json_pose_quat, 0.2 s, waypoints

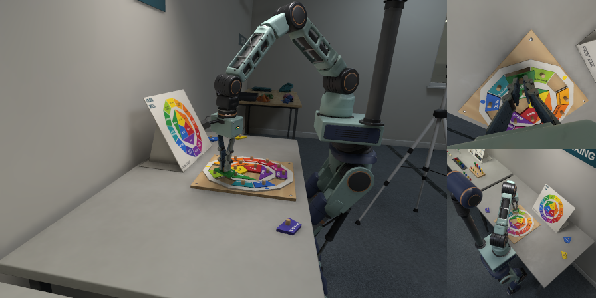R 434 358 79, 2 -13 -99, 86 -50 8, 11. Base. Camera 259 1293 427, 18 -94 -29, -98 -20 4
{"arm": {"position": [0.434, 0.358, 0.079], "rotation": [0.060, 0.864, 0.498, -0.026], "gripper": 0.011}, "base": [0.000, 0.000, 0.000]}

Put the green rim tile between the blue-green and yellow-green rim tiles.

{"arm": {"position": [0.432, 0.358, 0.055], "rotation": [0.059, 0.867, 0.494, -0.025], "gripper": 0.000}}
